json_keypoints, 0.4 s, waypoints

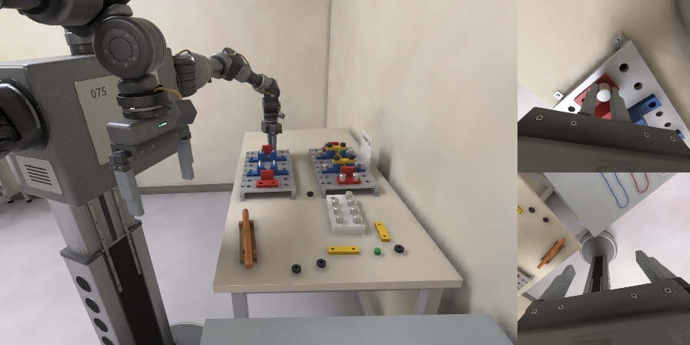R 352 -159 390, 0 0 -100, 0 -100 0, 110. L 115 821 76, 0 0 -100, 86 -51 0, 23. Camera 680 -471 611, -40 81 -43, 90 42 -6
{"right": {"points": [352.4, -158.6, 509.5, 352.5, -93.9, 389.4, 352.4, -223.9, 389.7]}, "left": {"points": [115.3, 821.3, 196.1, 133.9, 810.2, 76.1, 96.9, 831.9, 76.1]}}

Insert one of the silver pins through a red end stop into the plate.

{"right": {"points": [352.9, -158.5, 509.1, 353.0, -93.7, 389.0, 352.9, -223.7, 389.2]}, "left": {"points": [114.9, 821.0, 188.1, 123.6, 816.1, 68.1, 106.4, 826.3, 68.1]}}
